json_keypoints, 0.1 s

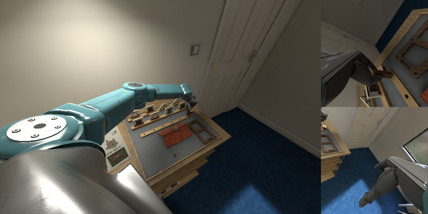R 429 -200 309, 0 0 -100, 100 0 0, 96, tips 15 -12 123, 21 106 124, 4 106 125. L 673 304 97, 9 25 -97, -95 33 0, 3, tips 15 -33 124, 16 -58 125, 7 -44 71. Base. Head 43 41. Camera 108 57 618, 55 51 -66, 68 -73 0
{"right": {"points": [428.8, -199.8, 428.5, 370.7, -199.8, 308.5, 486.7, -199.8, 308.5], "thumb": [15.0, -12.0, 123.1], "index": [21.2, 105.6, 124.3], "middle": [4.0, 106.3, 125.3]}, "left": {"points": [662.5, 274.5, 212.5, 661.9, 307.9, 96.7, 683.7, 300.4, 96.7], "thumb": [15.2, -32.6, 123.8], "index": [15.9, -57.8, 124.8], "middle": [6.6, -43.7, 70.5]}, "base": [0.0, 0.0, 0.000], "head": [0.751, 0.723]}

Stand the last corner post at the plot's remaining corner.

{"right": {"points": [428.6, -199.8, 428.5, 370.6, -199.7, 308.4, 486.6, -199.8, 308.5]}, "left": {"points": [661.8, 274.6, 237.8, 662.5, 307.5, 122.0, 681.4, 301.0, 122.0], "thumb": [16.3, -43.6, 120.4], "index": [17.6, -47.7, 121.1], "middle": [6.6, -43.7, 67.5]}, "head": [0.749, 0.722]}
